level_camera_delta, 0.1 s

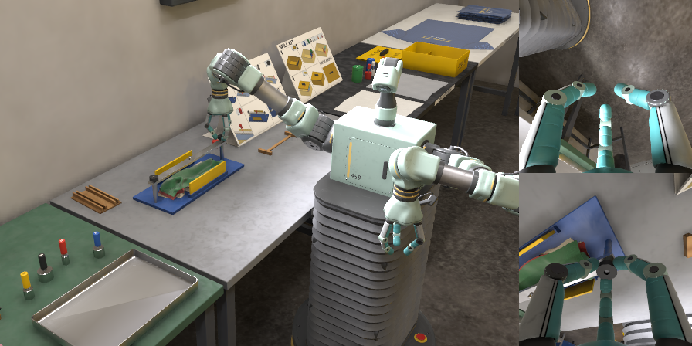R -143 890 1938, 0 99 -11, 100 0 -3, 24, tips 0 -19 146, 19 10 145, -17 11 146. L 354 851 1182, 0 100 0, 83 0 -56, 31, tips 0 23 147, 20 -12 147, -21 -12 146. Base. Camera 1822, 0 48 88, 100 0 0

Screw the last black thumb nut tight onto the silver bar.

R501501500499568500485t500507497i490497496m509494496 L500500500500500500501i500500500m500499500 B500500500
